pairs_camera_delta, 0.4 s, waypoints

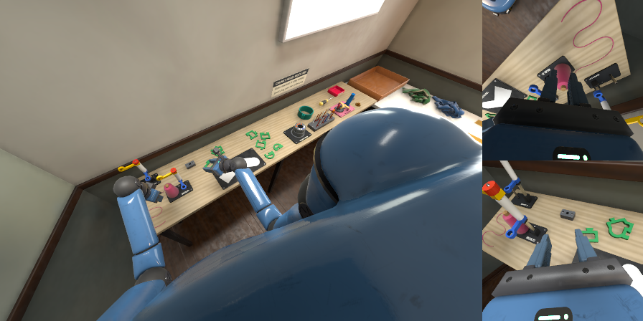R -176 27 871, -74 2 68, 44 -74 50, 47. L -396 177 758, -3 39 92, -97 -24 7, 24. Base. Camera 895, 0 -56 -83

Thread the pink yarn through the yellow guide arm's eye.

R: position x=+0 y=+0 z=+0 rotation rx=+0.0 ry=-0.1 rz=-0.4 | L: position x=-20 y=+48 z=+12 rotation rx=-2.7 ry=-16.5 rz=-37.2 | base forward=+0 left=+0 turn_left=+0.0
